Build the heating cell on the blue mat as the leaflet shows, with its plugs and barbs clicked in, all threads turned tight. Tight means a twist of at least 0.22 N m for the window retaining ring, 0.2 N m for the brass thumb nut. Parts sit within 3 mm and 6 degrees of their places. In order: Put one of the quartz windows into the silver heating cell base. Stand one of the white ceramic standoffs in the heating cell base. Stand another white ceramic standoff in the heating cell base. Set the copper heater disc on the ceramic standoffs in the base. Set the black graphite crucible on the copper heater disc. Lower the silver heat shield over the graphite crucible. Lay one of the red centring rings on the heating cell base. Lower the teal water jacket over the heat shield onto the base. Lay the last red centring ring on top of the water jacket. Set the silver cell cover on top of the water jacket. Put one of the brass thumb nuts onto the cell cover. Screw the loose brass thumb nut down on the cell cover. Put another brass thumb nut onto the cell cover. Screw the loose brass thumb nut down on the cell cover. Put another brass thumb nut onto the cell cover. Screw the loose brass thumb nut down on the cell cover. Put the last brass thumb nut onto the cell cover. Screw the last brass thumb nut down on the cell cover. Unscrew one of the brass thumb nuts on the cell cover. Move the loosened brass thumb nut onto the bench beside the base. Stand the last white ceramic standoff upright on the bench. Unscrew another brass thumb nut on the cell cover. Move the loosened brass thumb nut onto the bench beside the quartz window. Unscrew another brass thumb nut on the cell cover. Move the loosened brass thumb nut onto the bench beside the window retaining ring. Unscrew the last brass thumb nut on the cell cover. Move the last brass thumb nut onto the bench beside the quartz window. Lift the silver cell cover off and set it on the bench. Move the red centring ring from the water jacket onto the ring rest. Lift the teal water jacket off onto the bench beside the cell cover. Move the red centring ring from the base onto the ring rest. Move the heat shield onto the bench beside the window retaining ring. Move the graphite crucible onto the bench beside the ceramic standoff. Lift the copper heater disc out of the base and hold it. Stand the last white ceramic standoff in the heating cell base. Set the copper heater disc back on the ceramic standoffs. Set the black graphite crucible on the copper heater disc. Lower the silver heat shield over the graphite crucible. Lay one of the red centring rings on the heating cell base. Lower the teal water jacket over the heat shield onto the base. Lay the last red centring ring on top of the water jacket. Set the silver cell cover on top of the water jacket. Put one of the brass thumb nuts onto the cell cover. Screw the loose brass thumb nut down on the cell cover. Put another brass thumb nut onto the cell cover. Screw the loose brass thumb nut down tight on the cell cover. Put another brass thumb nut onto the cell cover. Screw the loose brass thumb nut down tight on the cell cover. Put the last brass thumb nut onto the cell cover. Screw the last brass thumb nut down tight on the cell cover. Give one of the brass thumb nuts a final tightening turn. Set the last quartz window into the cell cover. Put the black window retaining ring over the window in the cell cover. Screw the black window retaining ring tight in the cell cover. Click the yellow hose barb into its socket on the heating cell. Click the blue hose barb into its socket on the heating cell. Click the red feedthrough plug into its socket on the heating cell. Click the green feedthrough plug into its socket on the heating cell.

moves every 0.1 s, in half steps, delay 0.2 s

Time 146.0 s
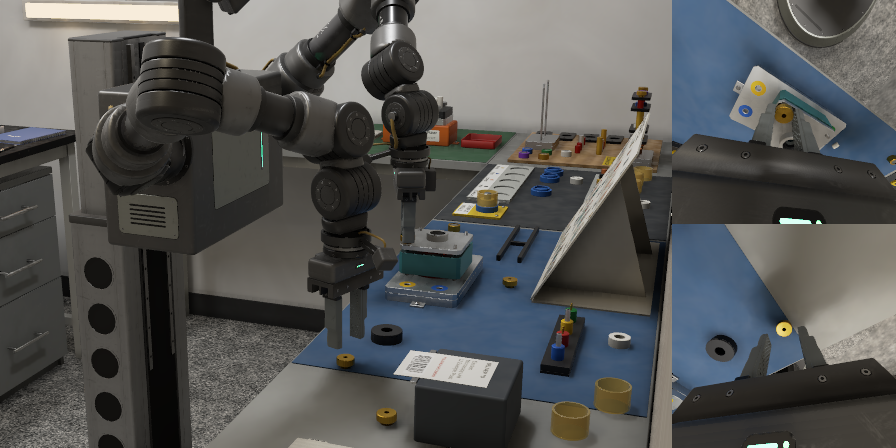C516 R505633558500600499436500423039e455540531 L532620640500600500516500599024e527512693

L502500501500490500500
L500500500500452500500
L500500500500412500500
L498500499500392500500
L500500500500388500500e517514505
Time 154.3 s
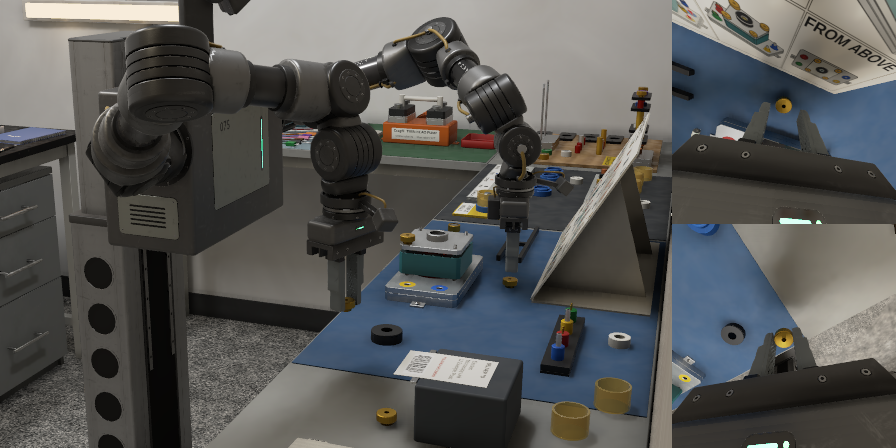C516 R505619558500600500436500423025e452536531 L578633641501600501482501402039e551546694

L500526500497500501500
L500516500
L500508500500500500482
L500504500
hold
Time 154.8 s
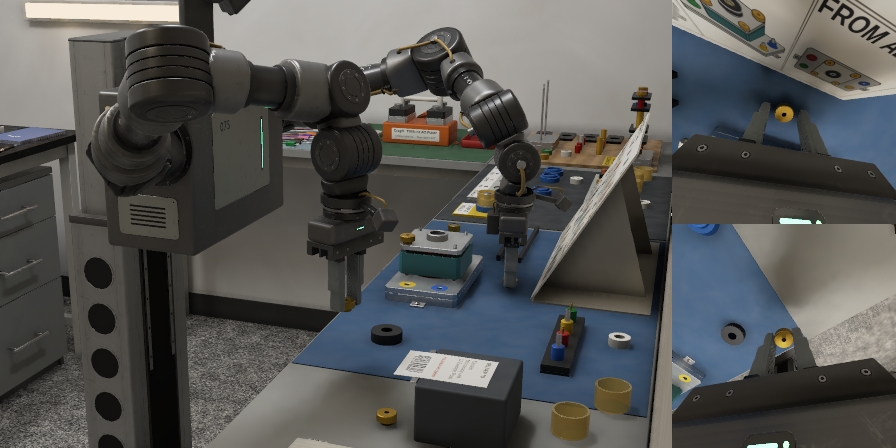C516 R505619558500600500436500423025e452536531 L578641641499600500482500402039e552551695

hold
L500496500
L500474500498500499495
L499446502498498499500
L497420503500488500500
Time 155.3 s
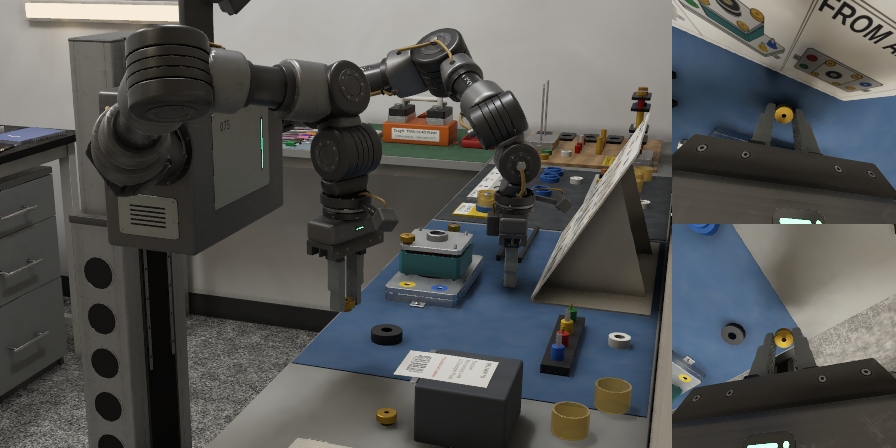C516 R505620558500600500436500423025e452536531 L578639641500600500482500402025e552550695

L491410505502472501500
L489428506502446501500e485458509
L488456508500422500500e493470512
L485472511500412500500e494474515
L481476514500408500500e492470518
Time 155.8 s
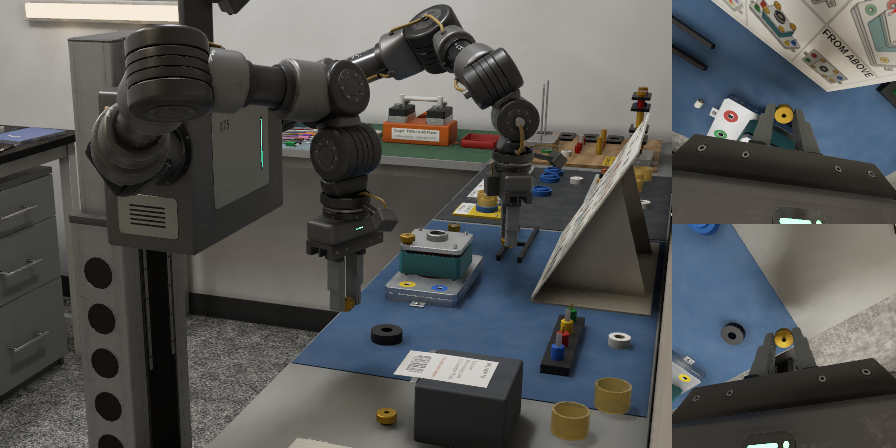C516 R505619558500600500436500423025e452536531 L576621642500600500519500402025e549539698

L477478514499410502500e496476520
L474480515499410502500e499480523
L476482516500408500500e499484523
L473486517502408501500e496480520
L473486517501408503500e498484521
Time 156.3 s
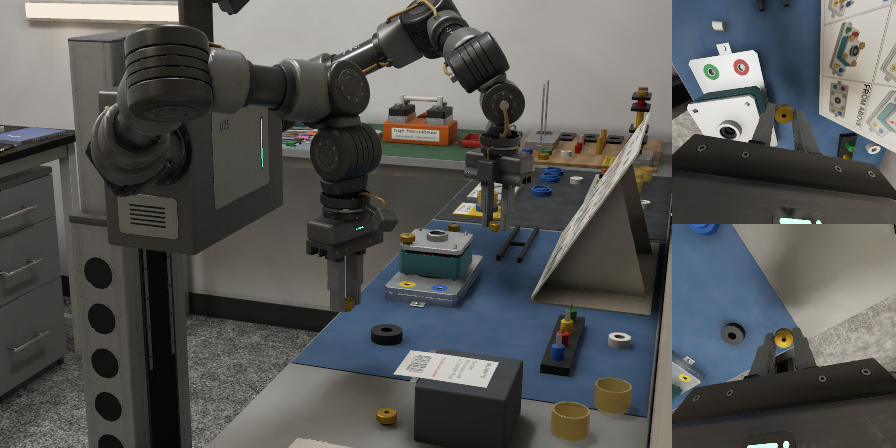C516 R505620558500600500436500423025e452536531 L570616646500600499585499448025e548533704

L472486516499408502500e497482523
L472488516500408500500e499488523
L473490517500410500500e497484523
L476498516499414502500e501492520
L479506513499424502500
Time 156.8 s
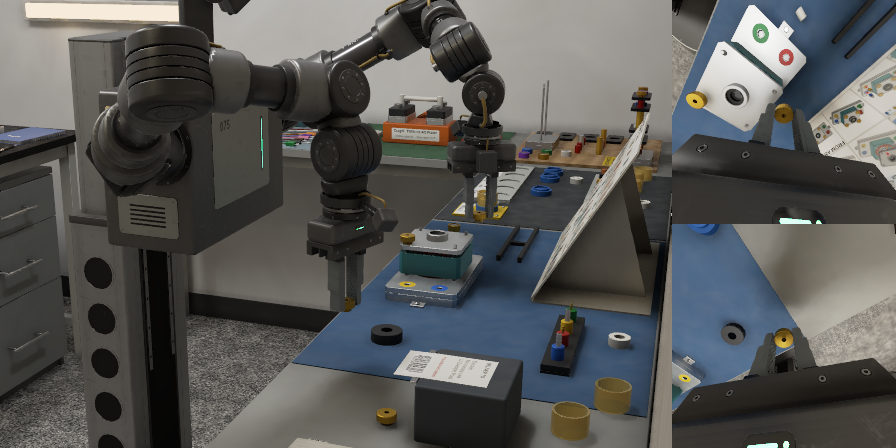C516 R505619558500600500436500423025e452536531 L563612650500600500596500528025e547528710

L485516509500448500500
L491522505502474501500
L495520502502488501500
L497514501500496500500
hold
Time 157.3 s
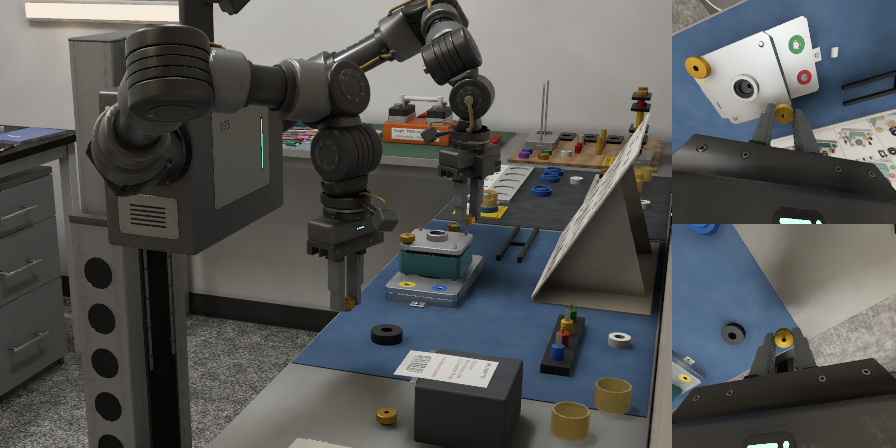C516 R505620558500600500436500423025e452536531 L560616653500600500577500564025e550531712

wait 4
L500500500
hold
hold
L500502500
L501504498
L501508498
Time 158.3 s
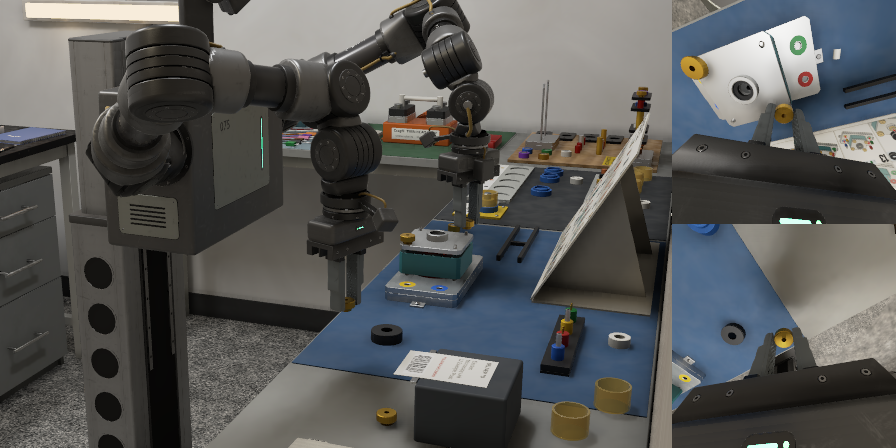C516 R505620558500600500436500423025e452536531 L560617653500600500577500564025e550532712

L500510500
L499510502
L500508500
L500508500
L499498502
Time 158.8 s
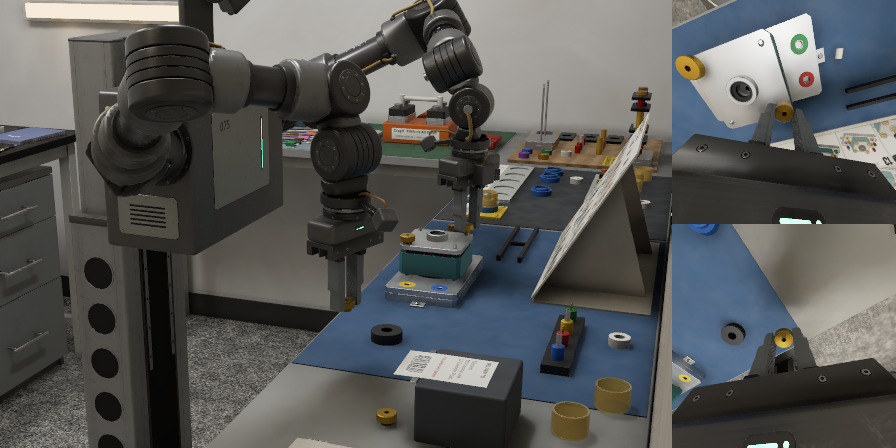C516 R505619558500600500436500423025e452536531 L560619652500600500577500564025e551533712

L499498502
hold
hold
hold
hold
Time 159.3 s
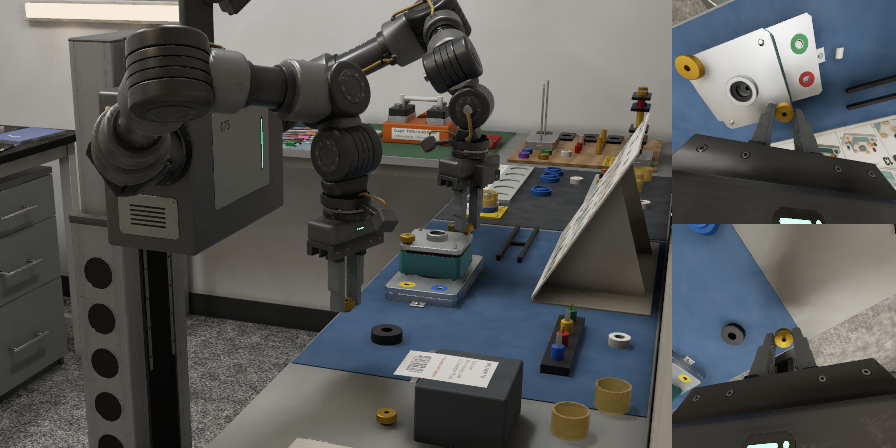C516 R505620558500600500436500423025e452536531 L560619652500600500577500564025e551533712

L499498502500550500500
L499498502500598500500
L499498502500620500500e486476497
L499498502500622500500
L499498502500624500500
L501498503500624500500e483476493
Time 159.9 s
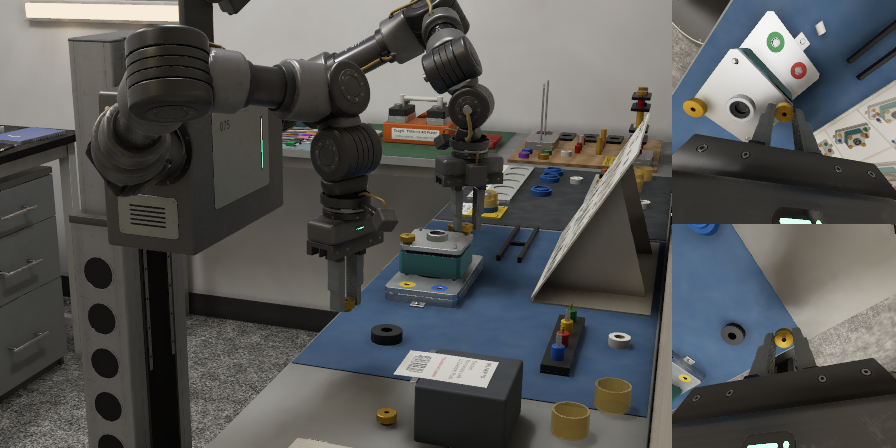C516 R505619558500600500436500423025e452536531 L559619652500600500600500503025e549530711

L501498503500622500500
L502498501499620497500
L502498501499622497500e480474492
L504498502498622499500
L502498501498622499500e491490496
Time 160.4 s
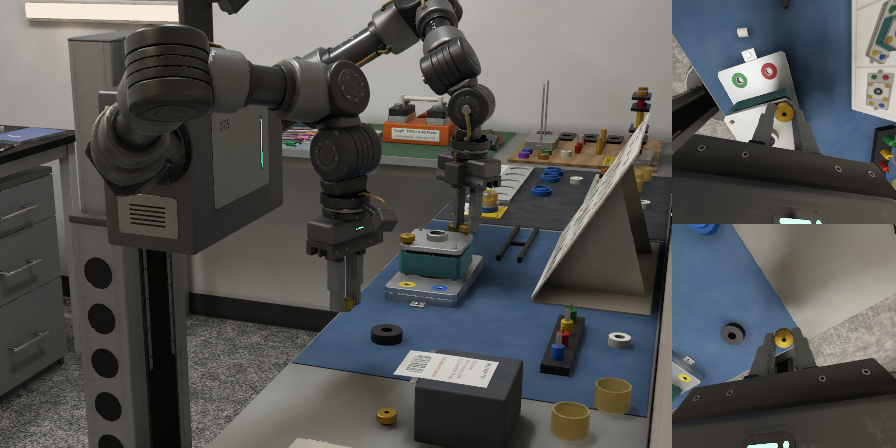C516 R505620558500600500436500423025e452536531 L559619652499600500546500411025e545524709

L503498499499624497500
L502498501499622497500e498500499
L502498501498622499500
L500498500500622500500e502500501
L501498498500622500500e504502502
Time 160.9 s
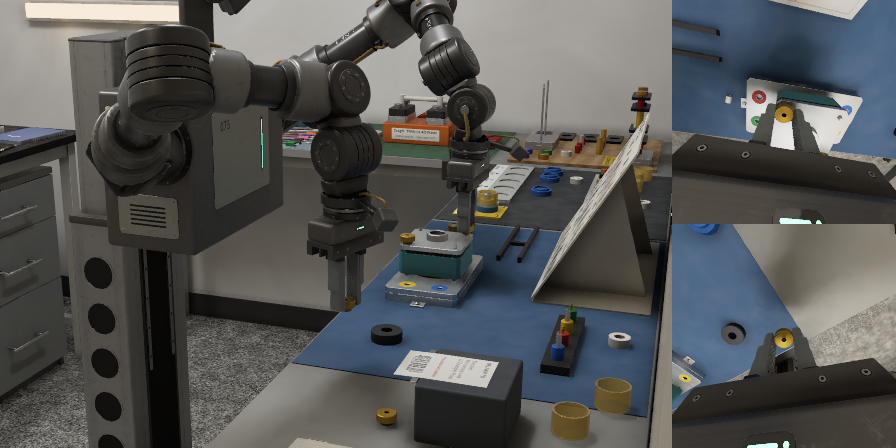C516 R505620558500600500436500423025e452536531 L559619653500600500442500419024e543522709

L501498498498622499500
L501498498498622499500e499500502
L501498498500624500500
L501498498500624500500e500500500
L501498498498622499500
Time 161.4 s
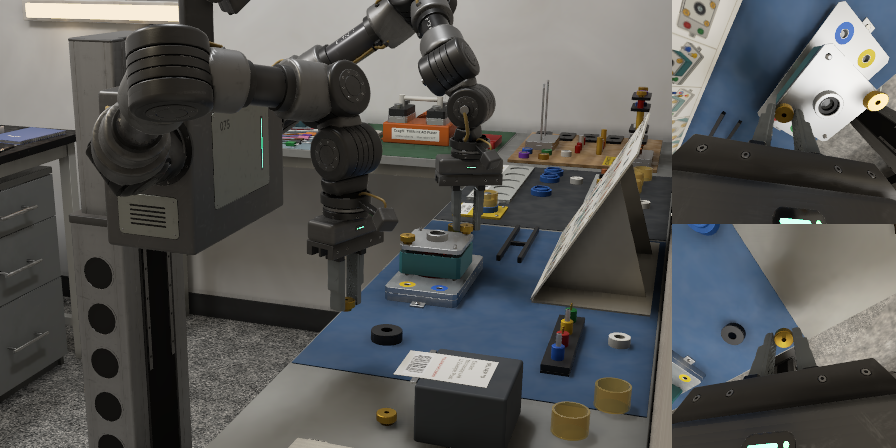C516 R505620558500600500436500423025e452536531 L559619653500600500401500516024e543522708

L501498498497622501500e505504504
L501496498500622500500
L500496500500616500500
L500496500500574500500
L500498500500532500510
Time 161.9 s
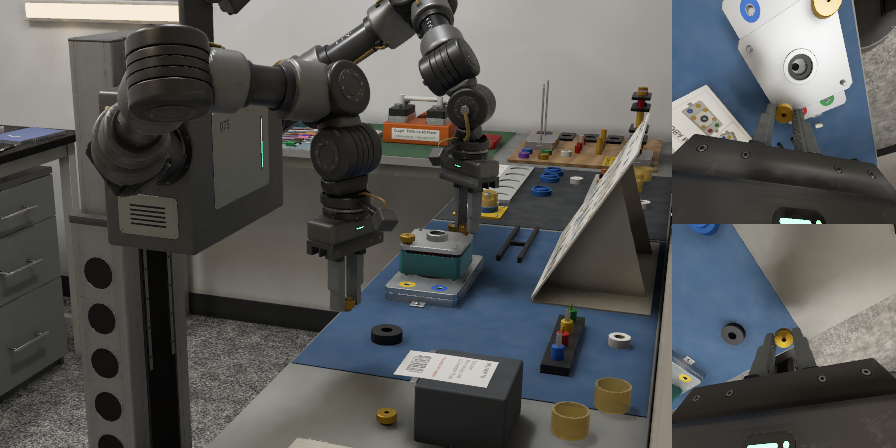C516 R505619558500600499436500423025e452536531 L560619653500600500470500595024e542521708

L500498500500506500500
L500498500500490500500
L500498500500446500500
L500500500500404500500
L500500500500382500500
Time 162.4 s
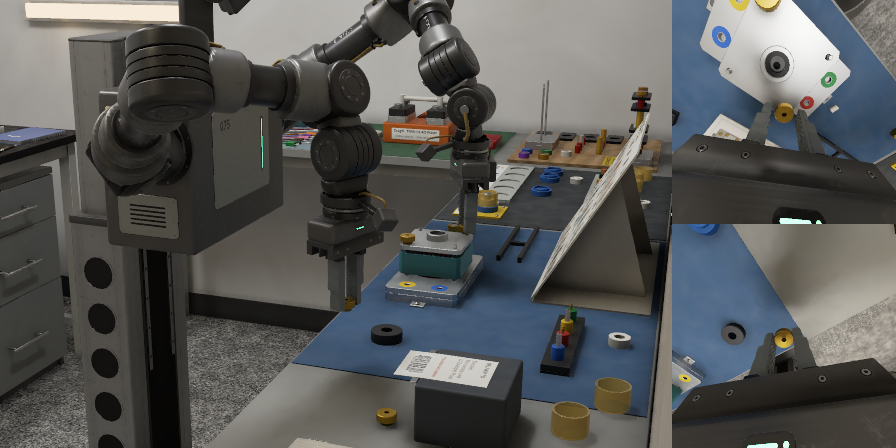C516 R505619558500600500436500423025e452536531 L560619652500600500486500599034e542521708

L499500502500378500500
L499500502500376500500
L500500500500376500500
L500500500500378500500
L500500500502376501500
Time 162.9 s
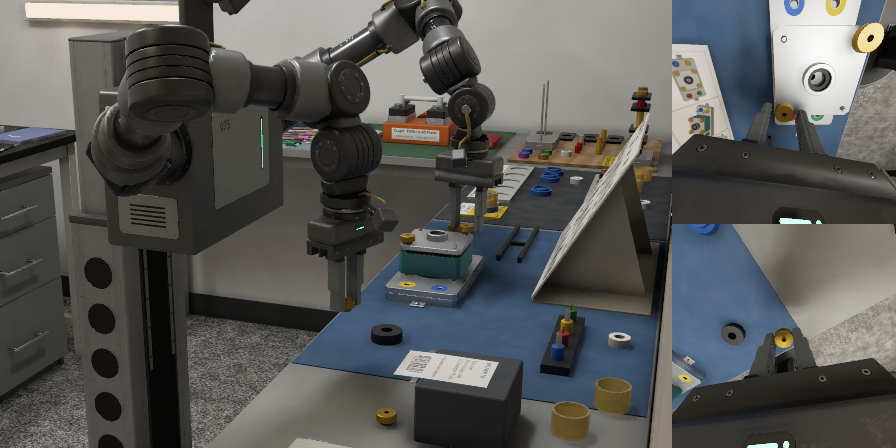C516 R505620558500600500436500423025e452536531 L560619652500600500406500535034e547528711

L500500500502378501500
L498500499500378500500e510518502
L497500501500378500500e506508502
L499500502500376500500e500500500
L500500500500376500500
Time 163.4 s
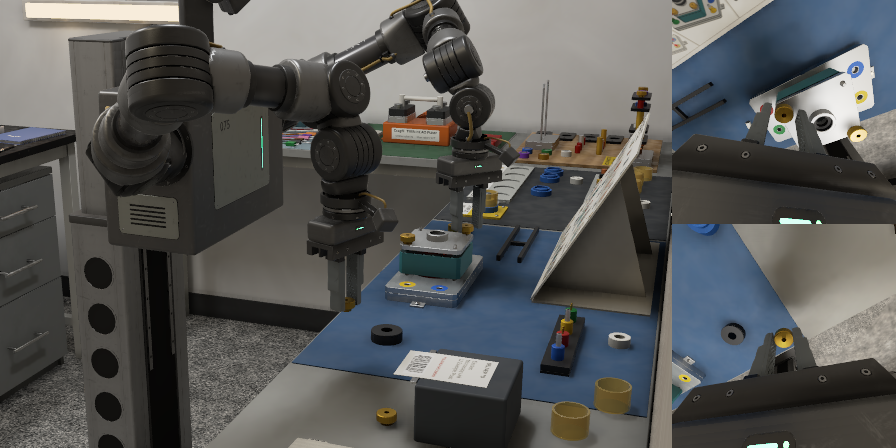C516 R505620558500600500436500423025e452536531 L559619652499600500427499431034e550533712

L500500500502376501500e498498499
L500500500502378501500
L500498500500378500500e496494498
L500500500500378500500
L500498500500378500500e498496499
